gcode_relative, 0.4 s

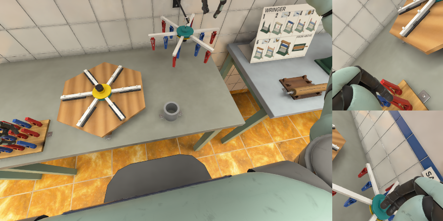R 580 -265 352, 0 0 -100, 82 57 0, 26, tips 13 20 105, 18 59 105, 3 59 105. L 347 485 117, 0 -1 -100, -100 0 0, 13, tips 12 -22 105, 13 -57 105, 5 -37 63. Base. Camera 106 -13 587, 47 -11 -88, -19 -98 2

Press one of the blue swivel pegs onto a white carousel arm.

T1 G91 G1 X0.1 Y0.4 Z0.0 A0.0 B0.0 C0.0 S25.9
T2 G91 G1 X-5.7 Y12.0 Z-12.9 A0.0 B0.0 C0.0 S12.9
